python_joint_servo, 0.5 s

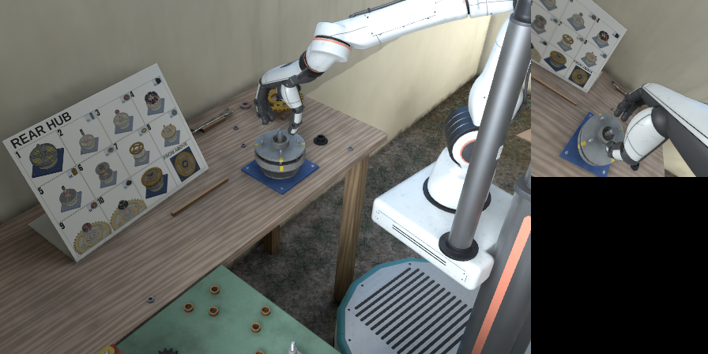R joints -46 -14 126 -46 49 46, 429 291 157, 0 1 -100, 99 13 0, 60, tips 21 26 176, 34 107 178, 9 107 178, -14 57 94, -30 55 85. Torso joints 394. Base. Camera -482 1052 957, 61 -47 -64, -62 -78 -1
arm.servo_j([-0.805, -0.248, 2.206, -0.807, 0.858, 0.798])
arm.gripper.move(0.060)
arm.move_thumb(0.021, 0.026, 0.176)
arm.move_index(0.034, 0.107, 0.178)
arm.move_middle(0.009, 0.107, 0.178)
arm.move_ring(-0.014, 0.057, 0.094)
arm.move_little(-0.030, 0.055, 0.085)
torso.move(0.394)
base.move(0.000, 0.000, 0.000)

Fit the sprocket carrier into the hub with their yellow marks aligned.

arm.servo_j([-0.801, -0.209, 2.235, -0.826, 0.808, 0.851])
arm.move_thumb(0.021, 0.025, 0.177)
